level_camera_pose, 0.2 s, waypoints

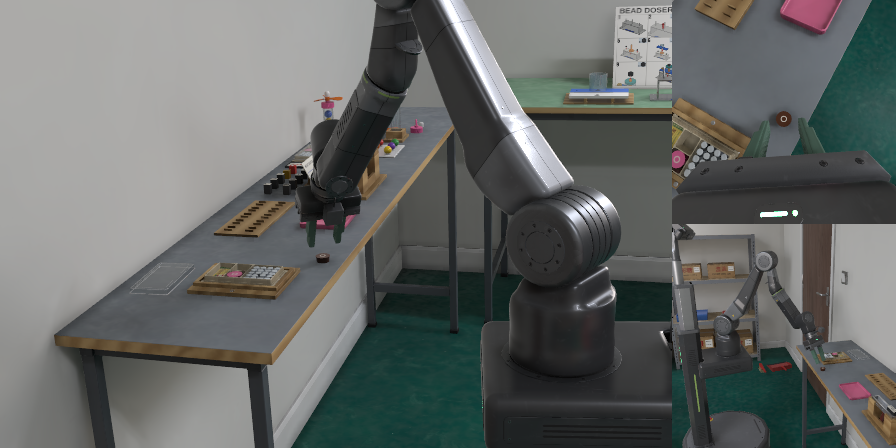R -54 569 1650, -13 88 45, 96 0 28, 40. Base. Camera 622, -2 31 95, 100 5 0
R487642662487588545596500528040 B500500500

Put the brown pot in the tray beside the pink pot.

R486647665487588545596500528040
